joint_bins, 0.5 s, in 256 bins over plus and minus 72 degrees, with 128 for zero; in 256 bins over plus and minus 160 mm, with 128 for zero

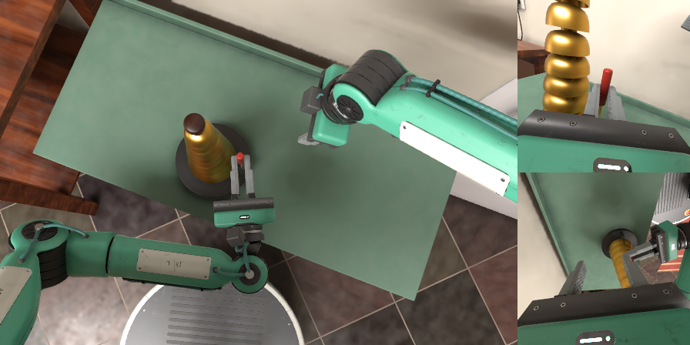R joints 116 39 -129 105 114 -52 149, 579 -171 300, 3 25 -97, -99 13 1, 60. L joints 37 7 -94 96 -53 -102 93, 517 -57 175, 99 17 0, 17 -99 0, 13. Torso joints 692. Base. Camera 368 -99 1081, 14 1 -99, 9 -100 1

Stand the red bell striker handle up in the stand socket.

128 128 128 128 128 128 128 140 126 128 127 124 126 129 131 0 128 128 128 128
